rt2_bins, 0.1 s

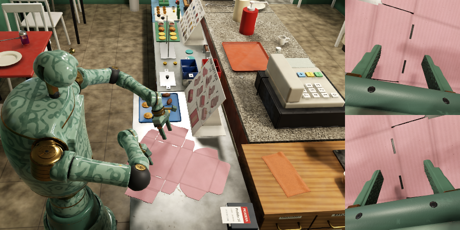R 402 -16 875, 38 -11 -92, -44 -90 -8, 70. L 517 217 880, 31 -25 -91, -44 -89 10, 70. Base. Camera 393 -971 2045, 9 75 -66, 99 -10 3

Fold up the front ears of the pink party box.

0 130 128 120 128 128 128 93 129 126 120 128 128 128 93 128 128 128
